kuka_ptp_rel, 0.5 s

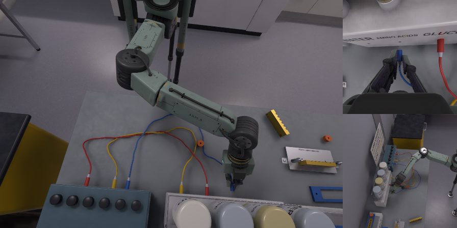R joints 27 106 -93 82 86 -69 74, 902 172 71, 47 10 -88, -21 -95 -22, 11. Torso joints 611. Base. Camera 887 -87 697, -39 12 -91, 14 99 7

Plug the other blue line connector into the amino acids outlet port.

PTP_REL {A1 -1.08, A2 -0.73, A3 0.46, A4 -3.42, A5 1.65, A6 -1.05, A7 -2.75}
GRIP(0.0)
